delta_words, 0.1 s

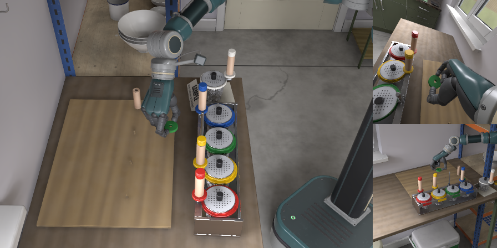R -33 882 809, 22 97 -10, -39 0 -92, 19, tips 17 22 106, 17 70 108, 6 44 67, -10 41 60, -22 41 54. Base. Camera 1047, 1 73 68, 100 -1 0

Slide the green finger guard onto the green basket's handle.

R right 30 up 24 away 7 ccw 10 tipright 1 close 15t500502499i501496499m500501499r500501498l500500499 B500500500
